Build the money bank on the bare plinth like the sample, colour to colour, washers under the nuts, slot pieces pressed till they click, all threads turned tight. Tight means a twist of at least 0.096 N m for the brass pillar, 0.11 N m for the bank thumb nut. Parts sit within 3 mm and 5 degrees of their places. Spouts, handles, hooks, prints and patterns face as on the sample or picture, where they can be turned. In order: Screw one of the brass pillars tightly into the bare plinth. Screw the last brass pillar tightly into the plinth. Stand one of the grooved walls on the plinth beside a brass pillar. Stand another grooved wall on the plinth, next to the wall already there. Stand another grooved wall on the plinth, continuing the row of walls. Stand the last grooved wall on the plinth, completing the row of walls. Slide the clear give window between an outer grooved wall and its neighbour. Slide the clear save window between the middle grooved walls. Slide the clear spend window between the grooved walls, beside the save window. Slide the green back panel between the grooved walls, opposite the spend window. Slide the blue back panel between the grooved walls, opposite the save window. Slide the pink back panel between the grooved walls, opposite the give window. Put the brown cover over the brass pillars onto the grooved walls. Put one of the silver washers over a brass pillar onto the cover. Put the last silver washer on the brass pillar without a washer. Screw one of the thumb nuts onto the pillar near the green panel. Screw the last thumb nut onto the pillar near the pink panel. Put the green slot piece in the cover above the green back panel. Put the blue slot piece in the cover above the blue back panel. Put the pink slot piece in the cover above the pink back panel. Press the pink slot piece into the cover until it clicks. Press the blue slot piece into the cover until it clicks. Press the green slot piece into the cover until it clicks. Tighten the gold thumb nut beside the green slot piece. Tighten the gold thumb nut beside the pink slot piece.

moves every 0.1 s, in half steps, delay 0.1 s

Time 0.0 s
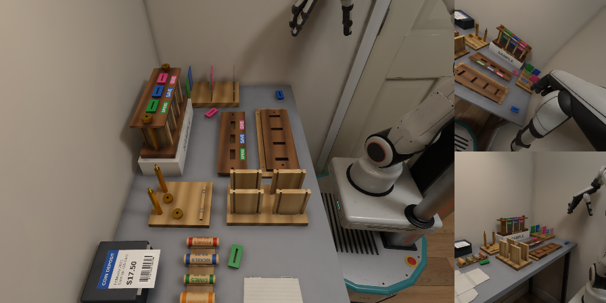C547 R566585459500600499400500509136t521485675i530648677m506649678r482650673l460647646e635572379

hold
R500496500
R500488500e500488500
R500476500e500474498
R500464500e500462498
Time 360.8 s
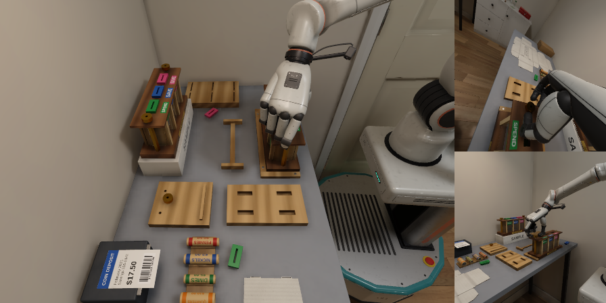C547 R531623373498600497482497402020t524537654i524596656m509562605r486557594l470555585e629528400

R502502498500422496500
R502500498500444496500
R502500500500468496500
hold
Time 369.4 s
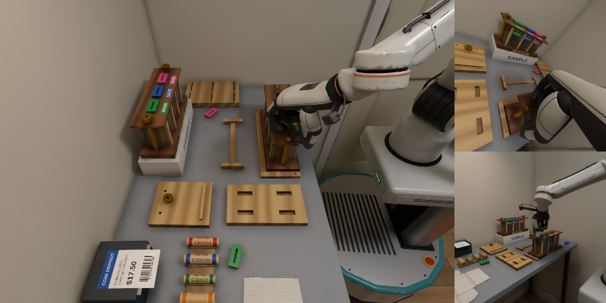C547 R533624374499600503417498556020t523537654i524596657m509562605r486557594l470555584e654526401

R500496502498444502500
R500498502498452502500
R500498502498452502500
R500498502498456504500
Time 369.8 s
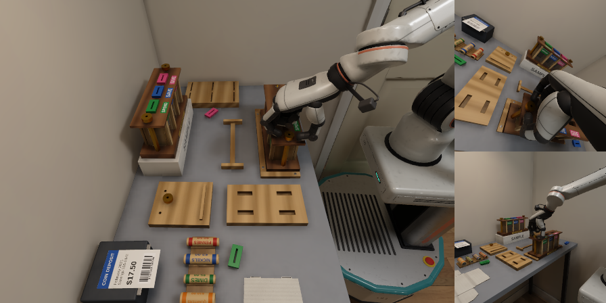C547 R533624374499600502401498515020t523537654i524596657m509562605r486557594l470555584e662527402

R498498502498464502500
R498498502498466502500
R498496502498466502500
R500498502498466502500
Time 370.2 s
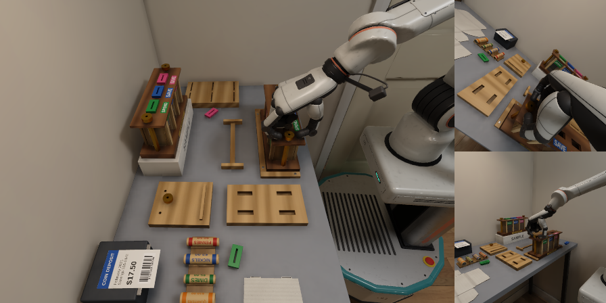C547 R532623374497600501401498486020t523537654i524596657m509562605r486557594l470555584e663528401

R498498502498466500500
R498498502498466500500
R498498502498464500500
R500500500498462500500
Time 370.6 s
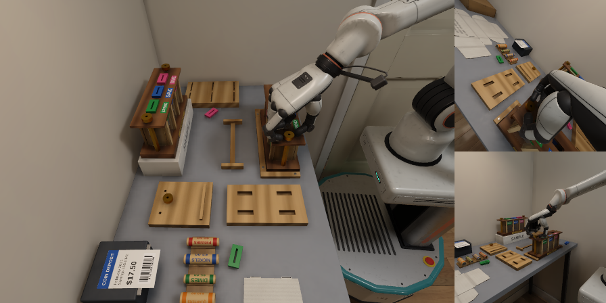C547 R532623374497600500408497460020t523537654i524596657m509562605r486557594l470555584e660527399

R500500500498462500500
R500498500498460500500
R498498500498454500500
R498500500498446498500
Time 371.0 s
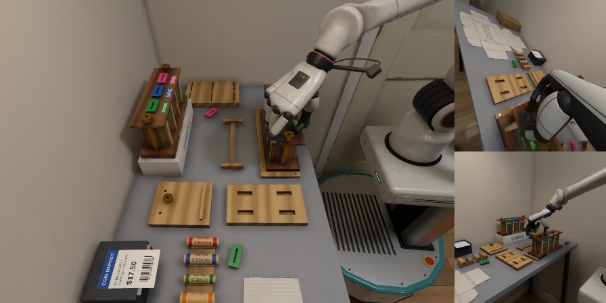C547 R532623373497600499425497434020t523537654i524596657m509562605r486557594l470555584e652526398

R498500500498440498500
R500500500498430498500
R500500500500418498500
R500502500500410498500
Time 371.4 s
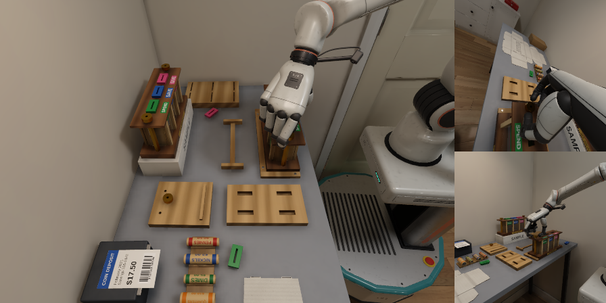C547 R532623373498600497466497406020t523537654i524596657m509562605r486557594l470555584e634527399

R502502498500408496500
R502502498500422496500
R500500500500444496500
R502500502500470494500
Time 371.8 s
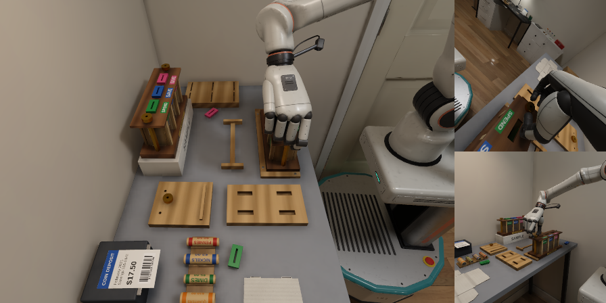C547 R531623372499600496528497404020t523537654i524596657m509562605r486557594l470555584e616531400

hold
R502500502502498498500
hold
Rt501501501i500499500
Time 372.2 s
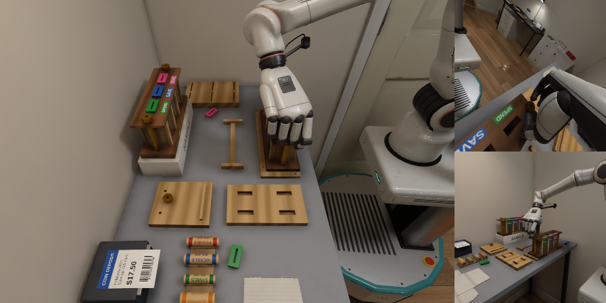C547 R531623372501600497536497407020t523537654i524596657m509562605r486557594l470555584e614532400

R502498500500502500500t501507501i501493500
R502498500500504500500t501512500i501489500
Rt500502499i500498499m500500499r500500499
Rt500503498i500497498m500500496r500501496l500501497
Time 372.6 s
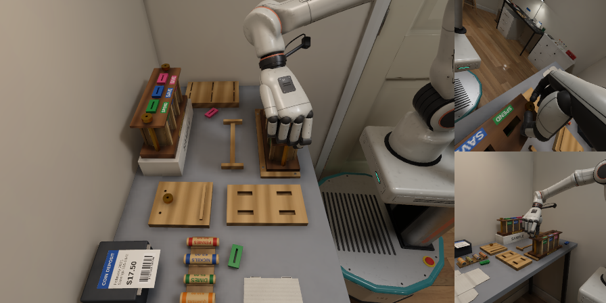C547 R531623372501600497534497406010t524544655i525588657m509562605r486557594l470555584e614532400

Rt501507496i501494496m500499495r500500496l501500496
Rt501509496i501492496m500500495r500500496l501501496
R504498502500508500500t501510497i501491497m500500495r500500496l501501496
R504498502500520500500m500500496r500500496
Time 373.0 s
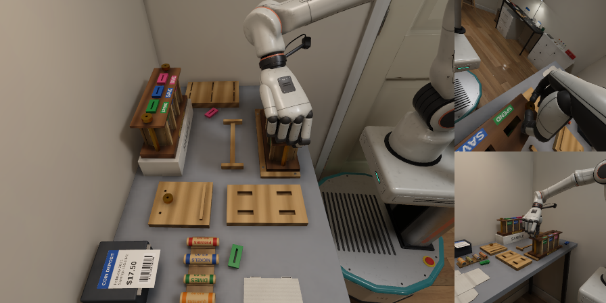C547 R531623372501600497534497406008t524545653i525587655m509562599r486557589l470556580e615532400

R502496502500538500500m500500496r500501496l500501497
R502498502500558500500t502510496m500500496r500501496l500501497
R504498502500576502500i502491496m500500496r499501496l500501497
R504498504500588504500t502511496i502490496m500500496r499501496l500501497
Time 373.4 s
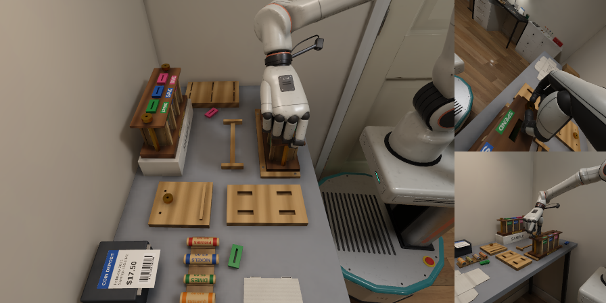C547 R531623373502600497500497400008t524545654i525587656m509562594r486558584l470558576e626528400

R504498502500590504500t501511496m500501497l500501497
R504498502500580504500m500501498r500502498
R504498502500572504500
R504498502502562504500
